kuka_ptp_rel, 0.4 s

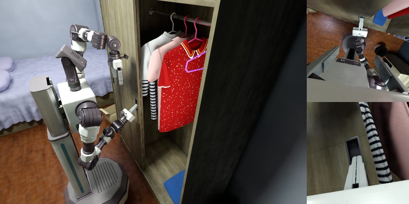R joints -17 -2 -37 123 17 15 -20, 442 -13 905, 85 13 50, 15 -99 0, 0. L joints 164 4 -105 98 -66 72 -170, 308 -21 1158, 0 0 -100, 0 -100 0, 104. Torso joints 568. Camera 1 -992 1661, 42 71 -57, 86 -51 0

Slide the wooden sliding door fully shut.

R: PTP_REL {A1 -1.07, A2 2.79, A3 3.00, A4 2.59, A5 0.57, A6 -0.71, A7 3.18}
L: PTP_REL {A1 0.08, A2 -1.04, A3 -0.06, A4 -0.87, A5 0.09, A6 0.29, A7 -0.05}
